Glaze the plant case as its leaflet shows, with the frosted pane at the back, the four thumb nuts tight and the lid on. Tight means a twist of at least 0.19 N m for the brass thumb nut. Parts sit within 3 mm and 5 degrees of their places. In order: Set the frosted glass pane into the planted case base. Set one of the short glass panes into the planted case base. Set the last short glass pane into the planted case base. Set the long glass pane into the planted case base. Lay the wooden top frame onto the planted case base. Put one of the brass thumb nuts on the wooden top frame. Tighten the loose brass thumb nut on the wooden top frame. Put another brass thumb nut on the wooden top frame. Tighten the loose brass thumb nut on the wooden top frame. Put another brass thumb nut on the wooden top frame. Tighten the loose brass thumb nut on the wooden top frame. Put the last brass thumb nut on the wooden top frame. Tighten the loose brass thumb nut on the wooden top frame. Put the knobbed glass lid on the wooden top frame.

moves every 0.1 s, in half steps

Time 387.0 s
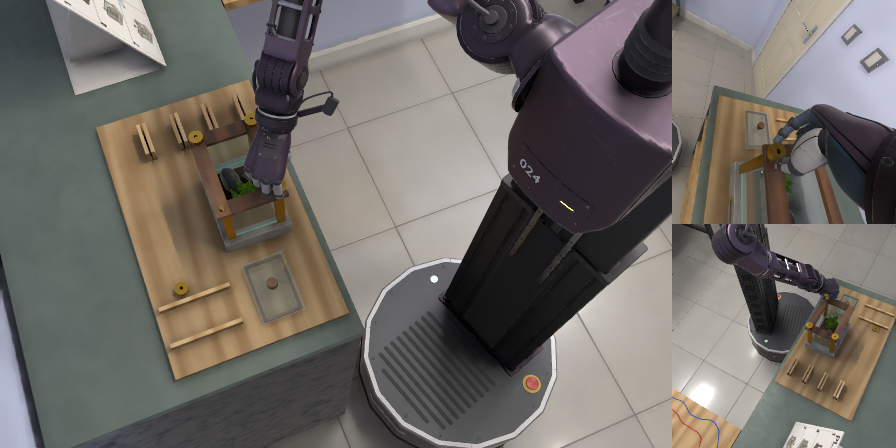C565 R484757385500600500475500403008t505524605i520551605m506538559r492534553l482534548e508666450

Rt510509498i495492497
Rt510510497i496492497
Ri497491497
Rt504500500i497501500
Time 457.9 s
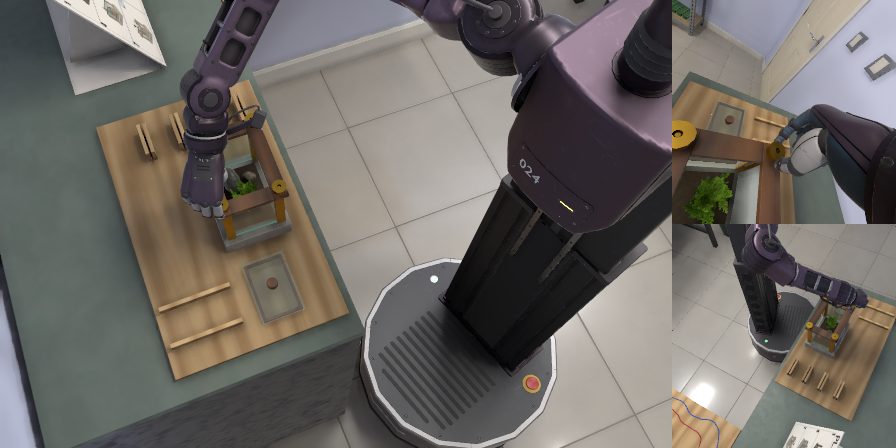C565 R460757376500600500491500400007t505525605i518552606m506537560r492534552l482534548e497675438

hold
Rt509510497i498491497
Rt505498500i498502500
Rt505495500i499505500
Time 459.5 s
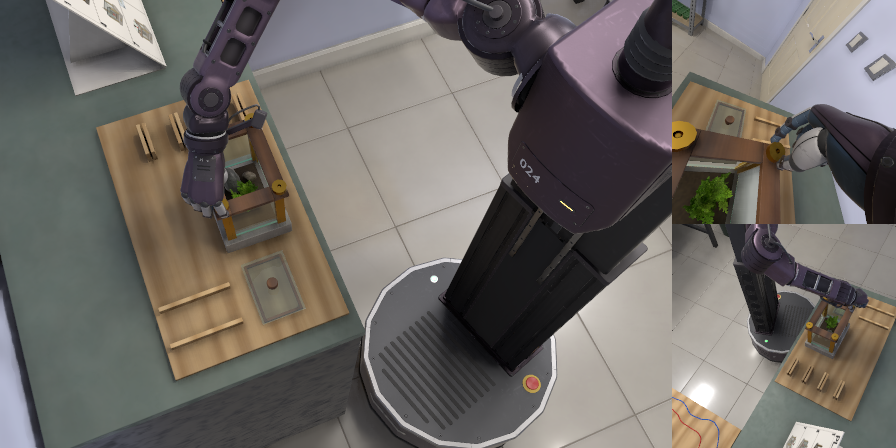C565 R460757376500600500491500400003t502528605i524549606m506537560r492534552l482534548e497674438

Rt510505498i493493496
Rt511506498
Rt511507498i495492497
Ri496491497
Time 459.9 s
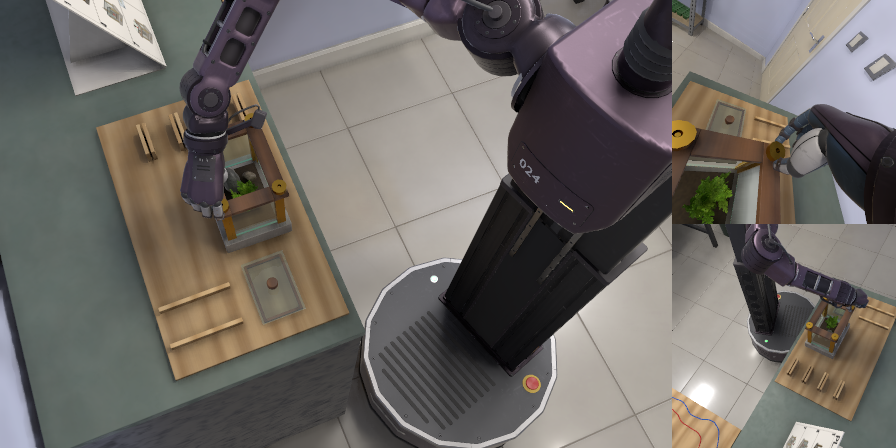C565 R460757376500600500491500400008t507524605i517552605m506537560r492534552l482534548e497675438

Rt509510497
Rt506510498i499491498
Rt505505499i500496499
Rt504498500i499503500
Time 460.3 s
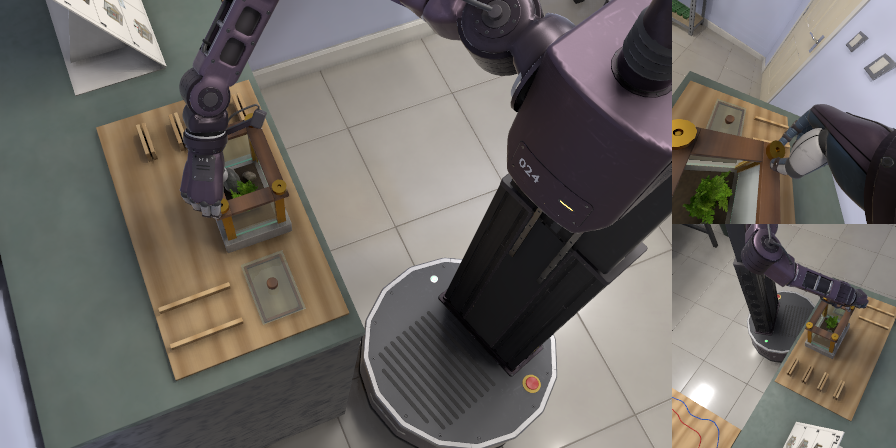C565 R460757376500600500491500400010t510523605i513553606m506537560r492534552l482534548e497674438

Rt504495500i499506500
hold
hold
Rt500499500
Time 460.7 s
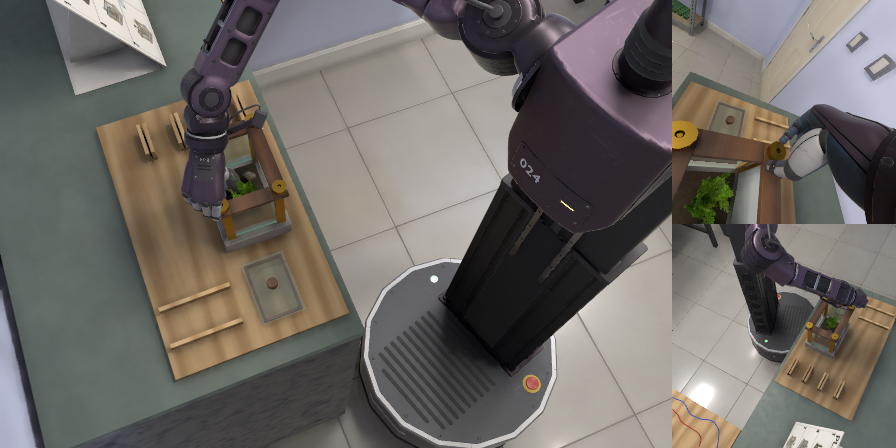C565 R460757376500600500491500400018t513518605i512558606m506537560r492534552l482534548e497674438

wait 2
Rt499501500i500501500m500500502r500500502l500500501
Rm499499503r500499503l501499503
hold
Rl500500501
R504498499
hold
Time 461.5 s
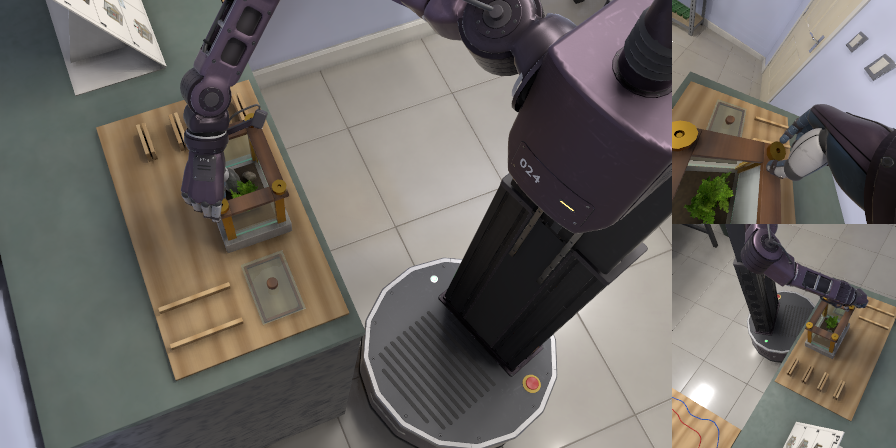C565 R460757376500600500491500400017t513518605i512559606m505536562r492533555l482533550e497674438

Rl500499500
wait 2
Rt500506500i500494500
hold
Rt500503500i500493500
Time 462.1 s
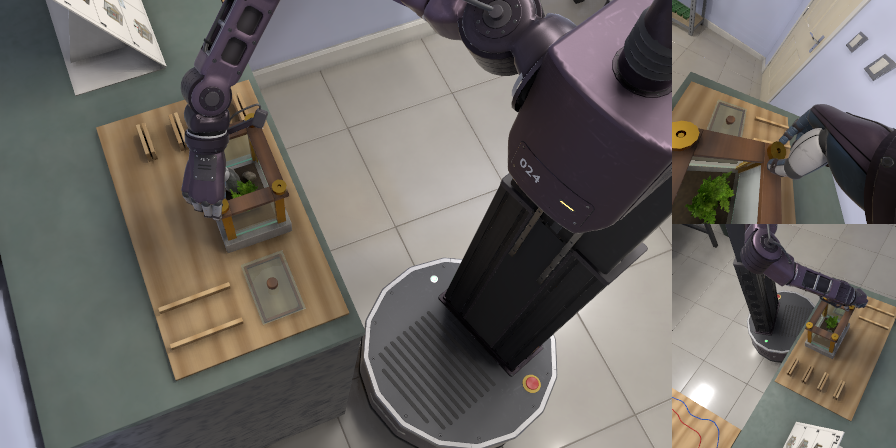C565 R461757376500600500491500400013t512521605i512556606m505536562r492533555l482532550e497674438

Rt500500499i501493500
Rt501506498i501494498
Rt501512497i502491496m500500498r500501498l501501498
Rt501513497m500500497r500500497
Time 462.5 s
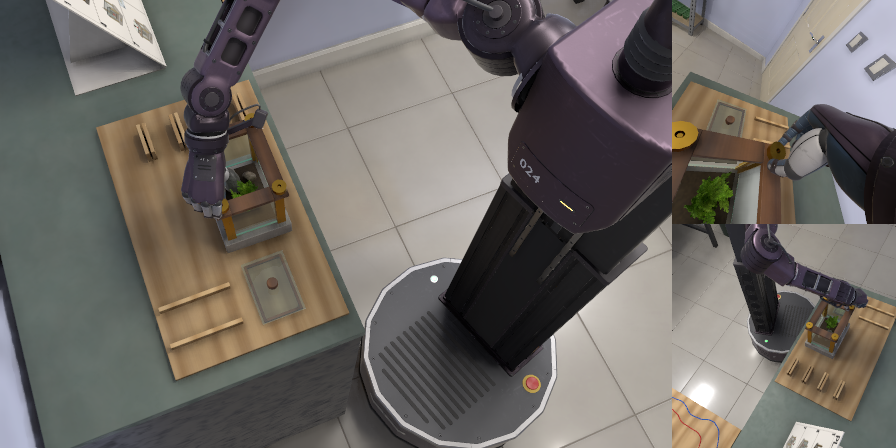C565 R460757376500600500491500400011t512521604i513553605m505536562r492533555l482533549e497674438

Ri501492498
Rt501511498i501491498m500500497r500500498l500500498
Rt501510498m500500497r500500498
Rr500500498l500500498
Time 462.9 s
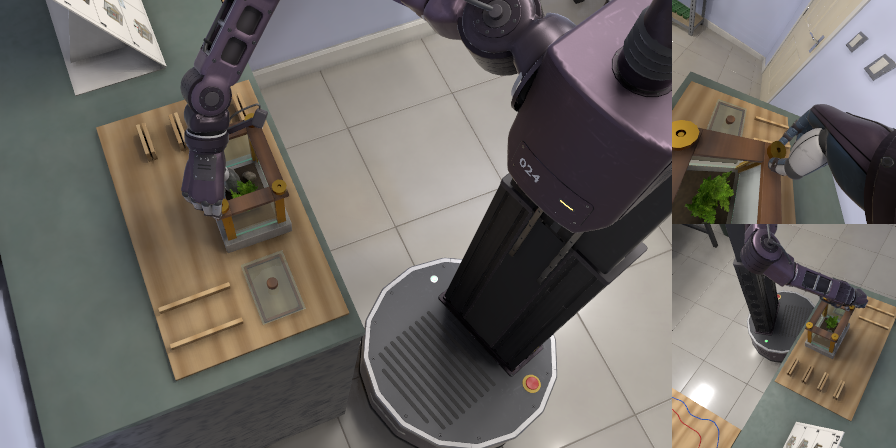C565 R460757376500600500491500400011t512522604i513554605m505537558r492534552l482533547e497674438

Rm500500497r500500498l500500498
hold
Rm500500498r500500498l500501498
Rm500500498r500501498
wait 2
Rt502510498m500501499r499501499l500501499
hold
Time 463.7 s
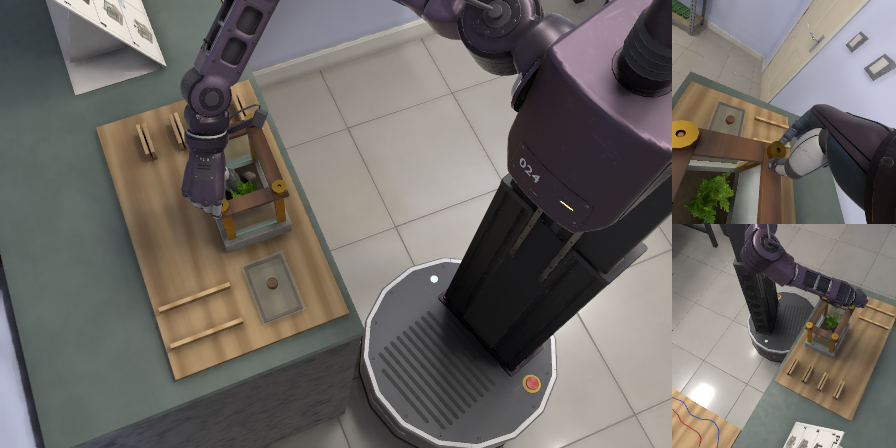C565 R460757376500600500491500400011t512522605i513553605m505538553r491535547l482535543e497674438

hold
Rt500507498i501493498m500500501r500500501l500500501
Rt500498500i500503500m500499502r500499502l500499502
Rt499495500i500505500m500499503
Rt496497500i505504500r500499502l501499502
Rt490500500i510500500m500500502r500500502
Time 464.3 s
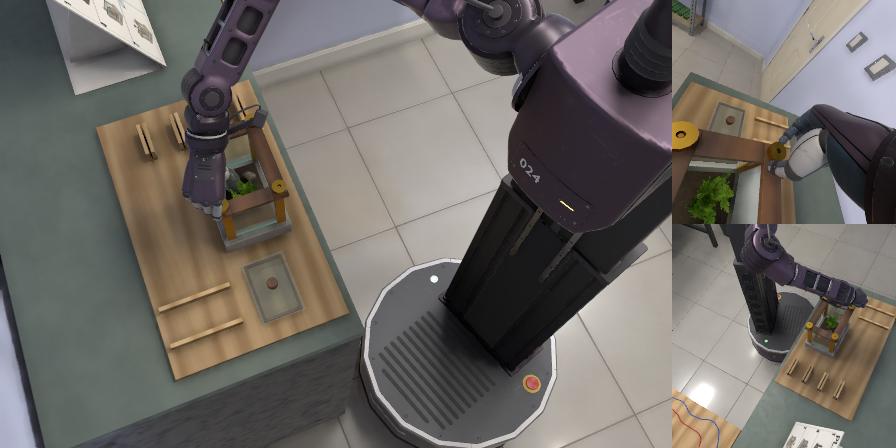C565 R461757376500600500491500400016t511518605i514557605m505537556r491534550l482534545e497674438

Rt487505500i513495500
Rt488507500i510493500m500500502r500500502l500500501
Rt496508500i504492500
Rt504510500i497491499l500500501
